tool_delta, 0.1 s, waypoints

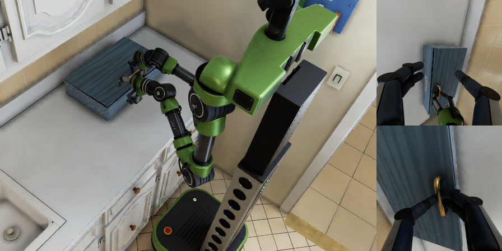R -54 1388 1451, -24 95 21, 72 32 -61, 4, tips 0 -10 143, 12 10 145, -12 12 146. L -79 1286 1216, -52 79 33, -66 -62 43, 60, tips 0 39 146, 12 -38 146, -12 -38 146. Base. Camera 1539, 12 77 63, 99 -15 0

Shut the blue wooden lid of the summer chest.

R501502502500500500496t500511496i500490496m500489496 L500500499499500499499t500500500i500500500m500501500 B500500500
